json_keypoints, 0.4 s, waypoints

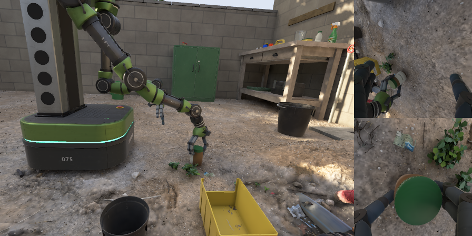R 626 -117 74, -11 -31 -94, -87 -43 24, 61, tips 0 -38 145, 12 40 146, -12 40 147. L 420 115 191, 10 -59 -80, 18 81 -57, 126, tips 0 75 145, 12 -74 147, -12 -74 147. Camera 430 -990 505, 8 96 -26, 100 -7 5
{"right": {"points": [639.4, -79.9, 187.1, 661.4, -99.5, 64.0, 591.1, -134.2, 83.5], "thumb": [0.0, -37.9, 144.9], "index": [11.5, 39.7, 146.5], "middle": [-11.5, 40.1, 146.5]}, "left": {"points": [407.0, 185.6, 287.1, 432.5, 174.0, 149.4, 406.7, 56.3, 232.1], "thumb": [0.0, 75.1, 145.4], "index": [11.5, -74.1, 146.5], "middle": [-11.5, -74.1, 146.5]}}

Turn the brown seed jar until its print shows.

{"right": {"points": [638.9, -80.8, 184.0, 661.9, -100.0, 60.8, 590.5, -135.3, 80.3], "thumb": [0.0, -40.0, 144.9], "index": [11.5, 41.0, 146.4], "middle": [-11.5, 41.3, 146.5]}, "left": {"points": [408.2, 185.9, 285.7, 434.0, 172.6, 148.3, 407.5, 56.0, 232.2]}}
